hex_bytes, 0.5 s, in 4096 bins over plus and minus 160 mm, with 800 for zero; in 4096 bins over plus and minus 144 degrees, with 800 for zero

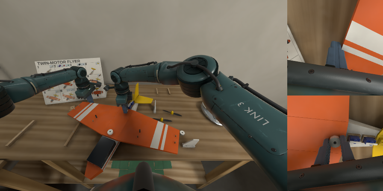R -101 404 391, 2 100 0, 2 0 100, 23. L -338 428 476, 0 100 1, -15 1 -99, 0. Base. Head 0 38. Camera 493, 0 62 79, 100 0 0

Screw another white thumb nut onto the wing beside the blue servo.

80E8197FF7FE7F2479B20800800800800800800FED800800800800800
